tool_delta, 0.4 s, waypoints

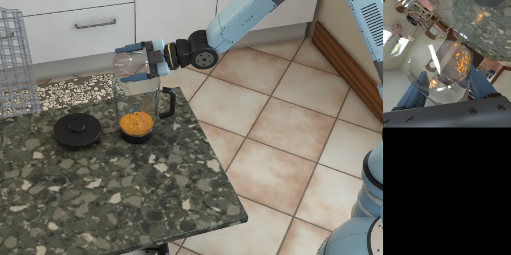R -133 947 1259, -97 24 -7, 22 71 -67, 70. Camera 1971, 4 68 73, 100 -6 0

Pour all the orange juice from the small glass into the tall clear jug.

R501495497501499512491
